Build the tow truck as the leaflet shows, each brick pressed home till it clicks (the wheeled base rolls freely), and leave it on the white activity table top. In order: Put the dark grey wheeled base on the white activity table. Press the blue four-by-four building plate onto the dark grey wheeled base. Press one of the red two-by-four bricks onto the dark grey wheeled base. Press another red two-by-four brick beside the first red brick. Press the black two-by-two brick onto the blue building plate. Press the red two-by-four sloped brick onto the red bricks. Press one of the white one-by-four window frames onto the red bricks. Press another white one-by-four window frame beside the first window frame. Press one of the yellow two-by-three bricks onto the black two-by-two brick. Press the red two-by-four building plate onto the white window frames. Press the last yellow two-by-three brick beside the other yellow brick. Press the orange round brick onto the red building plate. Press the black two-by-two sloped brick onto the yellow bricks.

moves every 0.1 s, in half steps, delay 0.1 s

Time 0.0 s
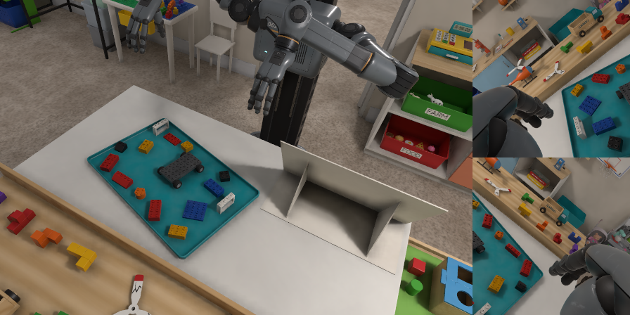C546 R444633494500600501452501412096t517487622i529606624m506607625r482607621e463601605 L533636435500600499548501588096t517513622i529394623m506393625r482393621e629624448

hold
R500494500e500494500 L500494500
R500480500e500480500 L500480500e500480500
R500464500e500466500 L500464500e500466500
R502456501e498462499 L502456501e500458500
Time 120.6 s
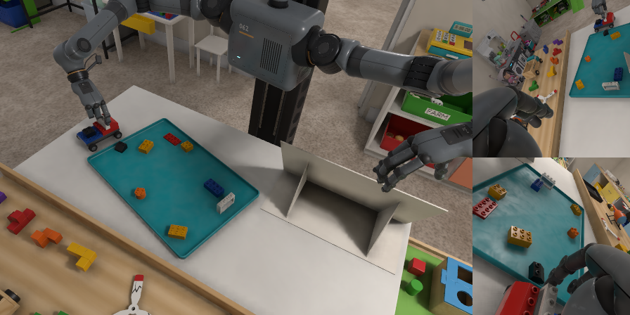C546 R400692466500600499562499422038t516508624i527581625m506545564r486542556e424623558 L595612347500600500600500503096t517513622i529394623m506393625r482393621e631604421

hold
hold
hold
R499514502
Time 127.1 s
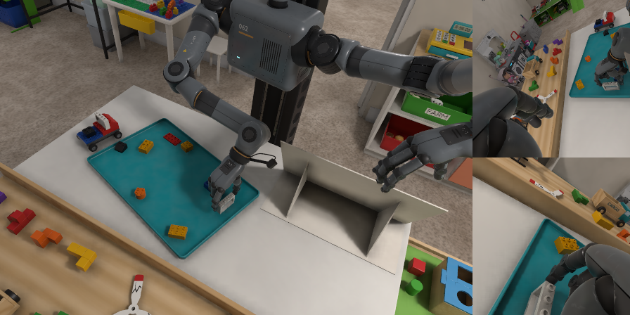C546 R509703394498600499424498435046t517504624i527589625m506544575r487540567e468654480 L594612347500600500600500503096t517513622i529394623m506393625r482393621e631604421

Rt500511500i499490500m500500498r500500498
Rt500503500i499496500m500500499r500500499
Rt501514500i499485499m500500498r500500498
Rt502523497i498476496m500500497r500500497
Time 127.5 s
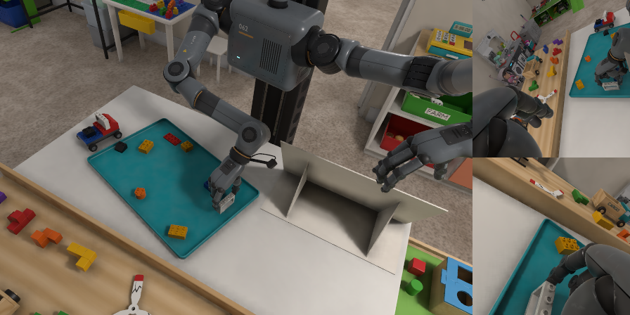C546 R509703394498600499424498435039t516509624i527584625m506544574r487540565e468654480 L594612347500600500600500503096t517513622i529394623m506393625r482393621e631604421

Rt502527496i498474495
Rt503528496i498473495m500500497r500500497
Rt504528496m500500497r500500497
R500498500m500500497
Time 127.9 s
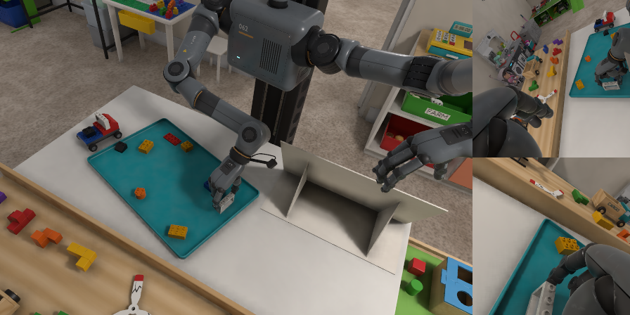C546 R509703394498600499424498435037t514510624i527583625m506544571r487540562e468654480 L594612347500600500600500503096t517513622i529394623m506393625r482393621e631604421

R500490500t506528495i498473494m500500497r500500497
R500480500
R499464502t506528496m500500497r500501497e494484494
R499450502e492480493
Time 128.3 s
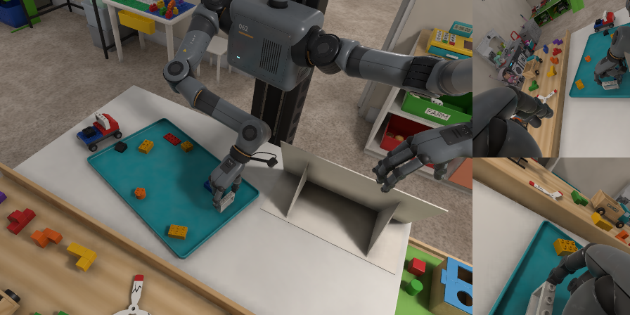C546 R509701394498600499424498435037t515510623i527582625m506544567r487540559e468653479 L594612347500600500600500503096t517513622i529394623m506393625r482393621e631604421

R500452500t505527496i498474495m500500497e494482494
R500464500t505525497i498476496m500501498r500501499
R500480500t505524497i498477496r500502499
Rt504523497i498478496
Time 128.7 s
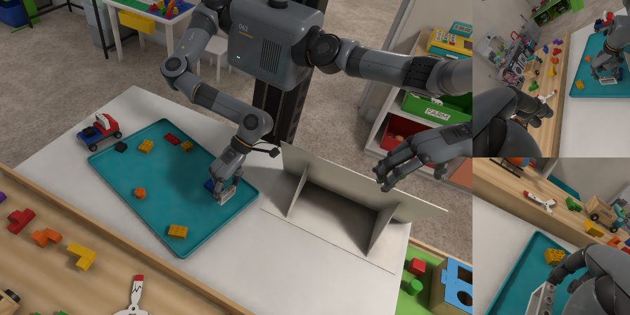C546 R509691394498600498424498435037t515509624i527582625m506544564r487541557e466650478 L594612347500600500600500503096t517513622i529394623m506393625r482393621e631604421

hold
hold
R484496512500494500500
R463492524500486500500t504524497i498476496
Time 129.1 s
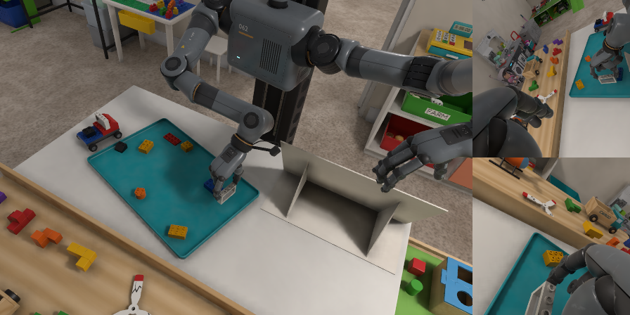C546 R509690394498600499425498434038t516509624i527583625m506545563r486543556e467649478 L594612347500600500600500503096t517513622i529394623m506393625r482393621e631604421

R439488536501478498500
R421486545501470498500e407496565
R413484553500466500500e399488582
R410484556500466500500e404484594
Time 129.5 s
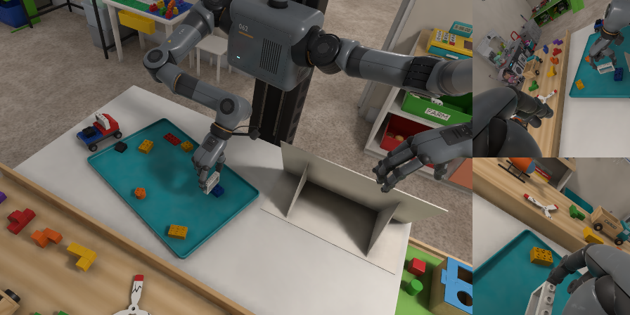C546 R495688403499600498438498421038t516510624i527582625m506545563r486543556e451650488 L594612347500600500600500503096t517513622i529394623m506393625r482393621e631604421

R410484556500466500500e417482600
R410482554500466500500e428476605
R410482554500466500500e437468608
R408484553500464500500
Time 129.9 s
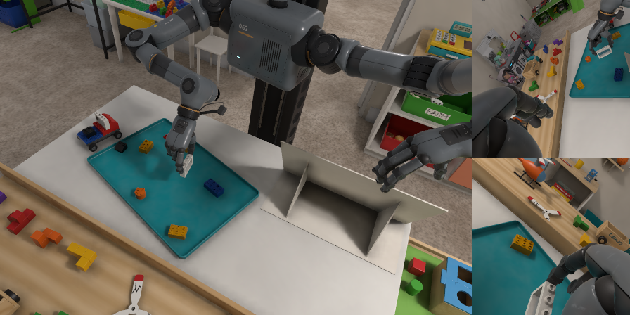C546 R475684415500600498461498408038t516510624i527582625m506545563r486543556e432645510 L594612347500600500600500503096t517513622i529394623m506393625r482393621e631604421

R408484555503464499500
R410482556503466499500
R410482554500466500500
R410484554500466500500
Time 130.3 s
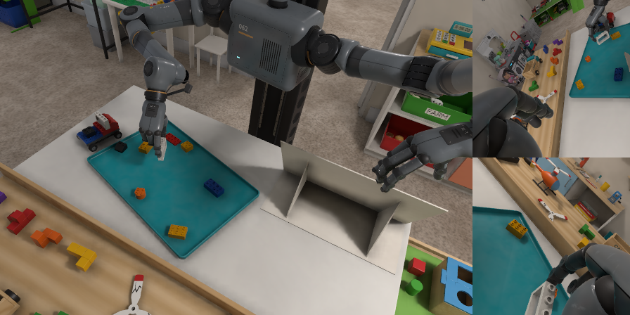C546 R455681427501600499487499401038t516510624i527582625m506545563r486543556e423636534 L594612347500600500600500503096t517513622i529394623m506393625r482393621e631604421

R408484553502466501500e497432577
R408482553502464501500
R408484553500464500500
R408486553500466500500
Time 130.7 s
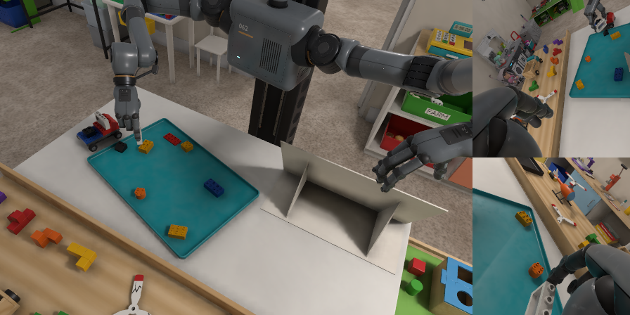C546 R435677439501600499514499401038t516510624i527582625m506545563r486543556e423622551 L594612347500600500600500503096t517513622i529394623m506393625r482393621e631604421

R408490555503466499500
R410494556503464499500
R410498556502464501500
R412502555502464501500
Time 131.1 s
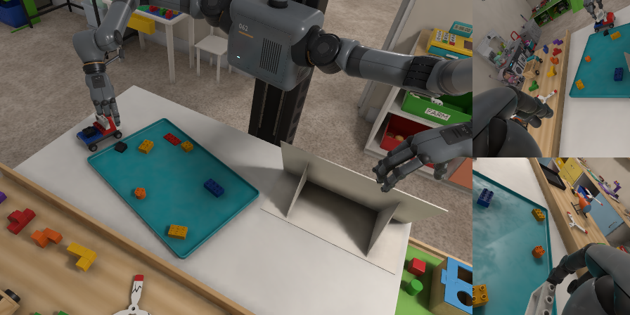C546 R415675451501600499539498408038t516510624i527582625m506545563r486543556e424617558 L594612347500600500600500503096t517513622i529394623m506393625r482393621e631604421

R417508552503466499500
R425514546503468499500
R449524530503478499500
R477530514504490501500
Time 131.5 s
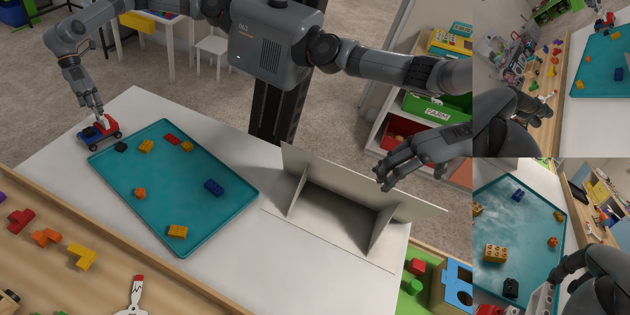C546 R397677462502600499560498420038t516510624i527582625m506545563r486543556e424621556 L594612347500600500600500503096t517513622i529394623m506393625r482393621e631604421

R494520505t505524497
hold
hold
R500502500
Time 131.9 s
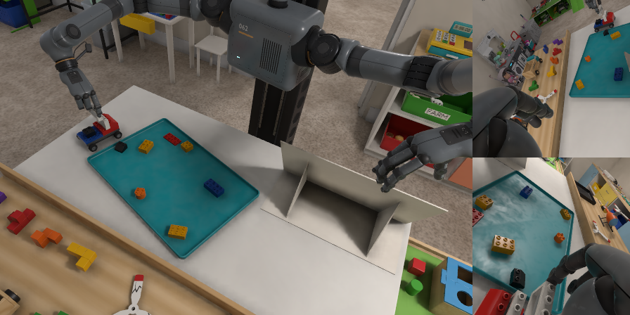C546 R396680463502600501562499422038t517509624i527582625m506545563r486543556e423623554 L594612347500600500600500503096t517513622i529394623m506393625r482393621e631604421

R500504500
R500514500
R501526498e499506496
R501534498e499506496
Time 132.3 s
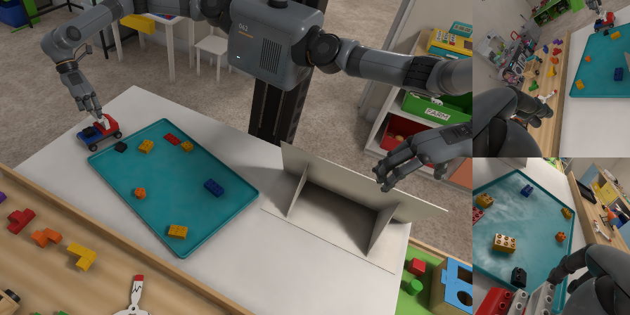C546 R396682463502600501562500422038t517509624i527582625m506545563r486543556e423623554 L594612347500600500600500503096t517513622i529394623m506393625r482393621e631604421

R500536500498498499500
R501528503
R503520503500500500500
R503514503
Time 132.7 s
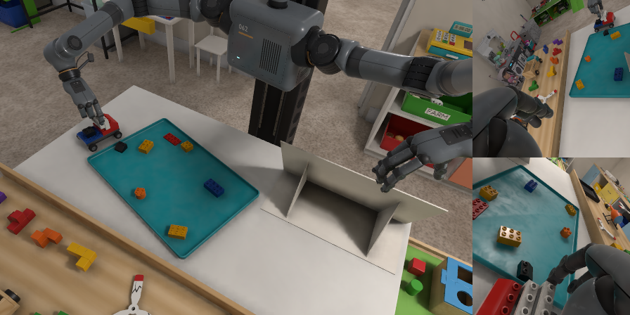C546 R396689463502600500563499422038t517509624i527582625m506545563r486543556e423626553 L594612347500600500600500503096t517513622i529394623m506393625r482393621e631604421

R502508501
R500504500
R500504500
R499504502t503525497i498475496
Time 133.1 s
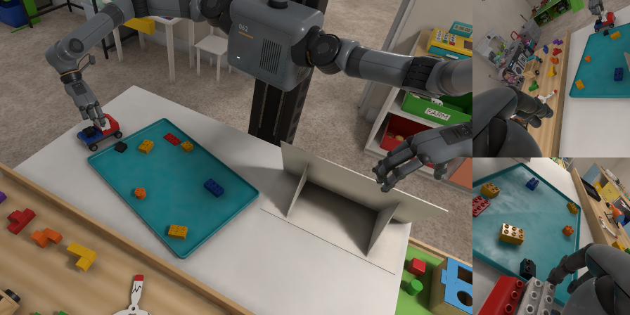C546 R397691463502600500563499422038t517509624i527582625m506545563r486543556e423626553 L594612347500600500600500503096t517513622i529394623m506393625r482393621e631604421

R497502503
hold
R500502500
R500504500t504526496i498474495
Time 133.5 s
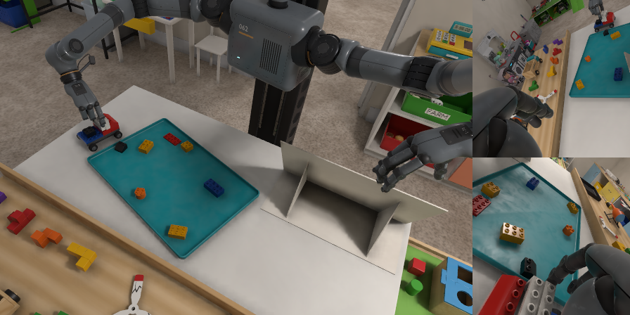C546 R396691463502600500563499422038t516510624i527583625m506545563r486543556e423627553 L594612347500600500600500503096t517513622i529394623m506393625r482393621e631604421

hold
hold
hold
hold
R500506500
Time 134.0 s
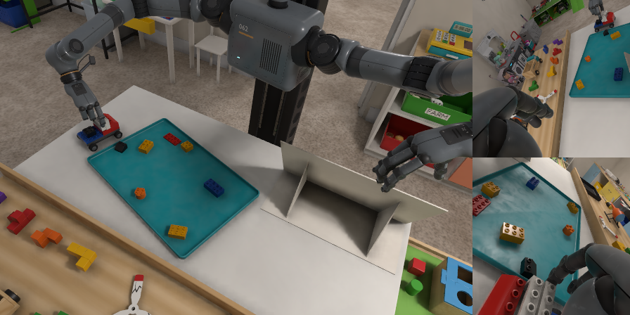C546 R396691463502600500563499422038t516510624i527582625m506545563r486543556e423627553 L594612347500600500600500503096t517513622i529394623m506393625r482393621e631604421

R500510500
R500514500t504525497i498476496
R500516500
R499518502
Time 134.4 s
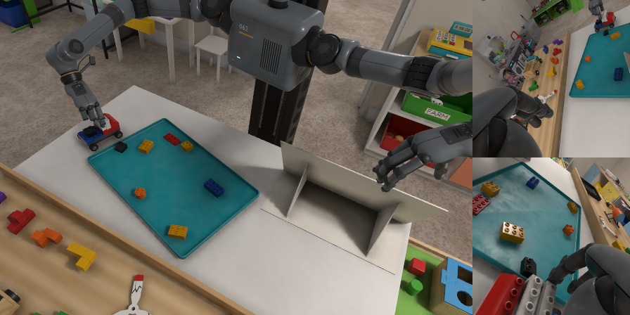C546 R396692463502600500563499422038t516509623i527582625m506545563r486543556e423627553 L595612347500600500600500503096t517513622i529394623m506393625r482393621e631604421

R499520502t504524497i498477496
hold
hold
hold
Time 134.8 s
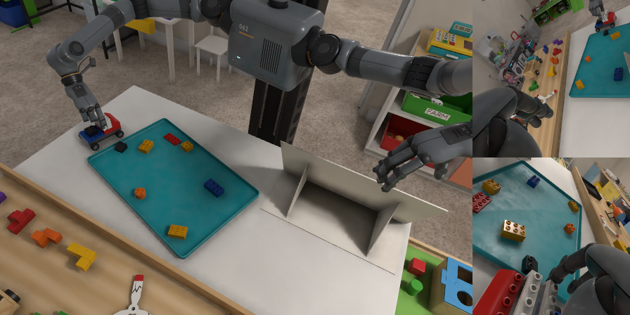C546 R396693463502600500563499422038t517509623i527582625m506545563r486543556e423628553 L595612347500600500600500503096t517513622i529394623m506393625r482393621e631604421

hold
R500506500
R500500500t502518499i498482498
Rt501506500i500494500
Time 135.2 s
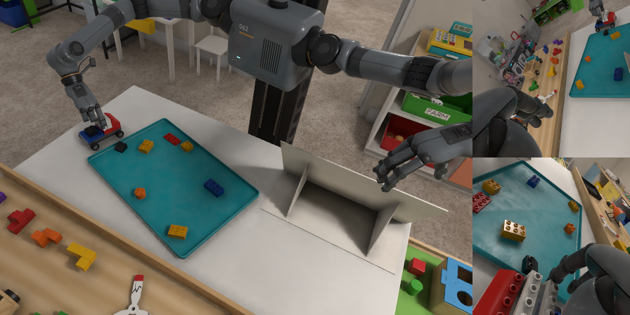C546 R396693463502600500563499422038t517509623i527582625m506545563r486543556e423628553 L595612347500600500600500503096t517513622i529394623m506393625r482393621e631604421

Rt500499500i500501500
Rt500499500i500501500
Rt500499500i500502500
Rt500498500i500502500
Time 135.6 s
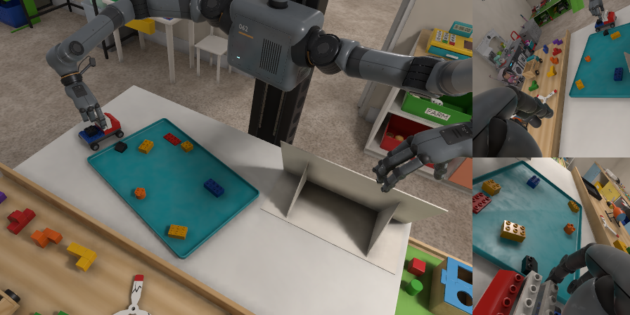C546 R396693463502600500563499422041t516507623i527584625m506545563r486543556e423627553 L594612347500600500600500503096t517513622i529394623m506393625r482393621e631604421

R500500500t500496500i500505500m500500502r500499502
Rm500499505r500499505
Ri500503500m500498507r500499505
Rm500499508r500499505
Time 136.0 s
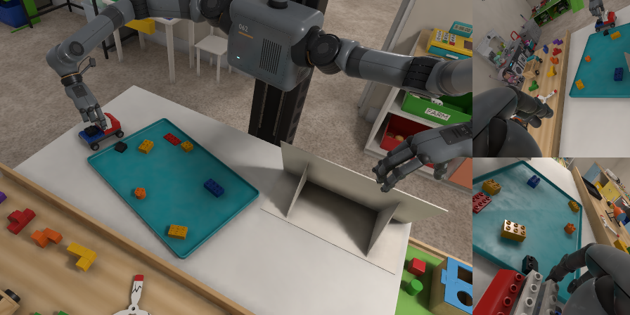C546 R396693463502600500563499422046t516504623i527588625m506545565r487542558e423628553 L594612347500600500600500503096t517513622i529394623m506393625r482393621e631604421

R500498500t501500500m500500506r500499505
R503490503498502499500m500501504r500499504
R504478508498504499500r500499504
R505472510498504499500m500500501
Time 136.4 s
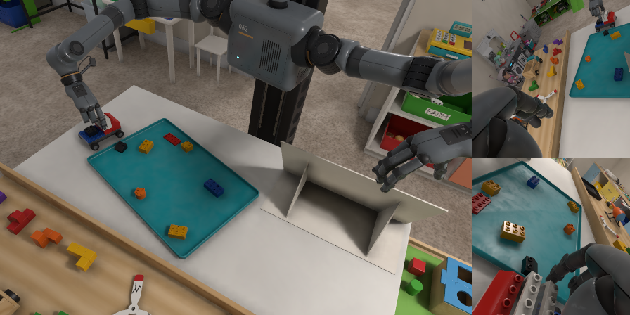C546 R397692463502600500562499422047t517503624i527589625m506544573r487541565e423627554 L594612347500600500600500503096t517513622i529394623m506393625r482393621e631604421

R506470508498504499500t500502500i500497500m500500501
R506474508498504499500t500504500i500496500
R505480506498504499500t500513500i499487500m500500498r500500498
R503490503t500502500i500497500m500499500r500500499
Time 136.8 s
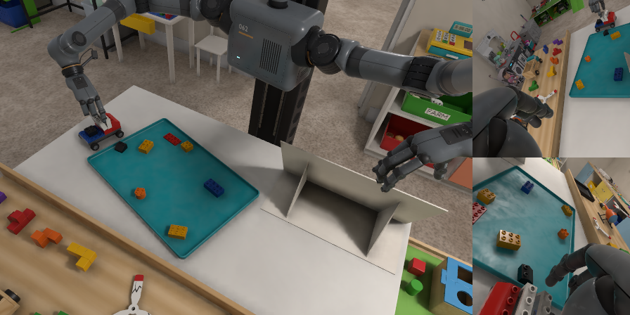C546 R398686465502600498560497420044t517505624i527587625m506544575r487540567e424623558 L594612347500600500600500503096t517513622i529394623m506393625r482393621e631604421

Ri500502500m500500501r500500501
Rt500495500m500500501r500500501
Rt500501500i500496500
Rt500508500i499488500
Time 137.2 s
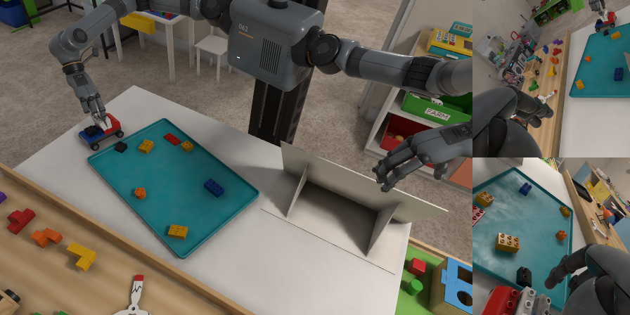C546 R398685465502600498559497419040t517508624i527585625m506544575r487540567e424622559 L594612347500600500600500503096t517513622i529394623m506393625r482393621e631604421

Rt500512500
Rt500511500
Rt500508500i500495500
Rt500502500i499492499r500500499
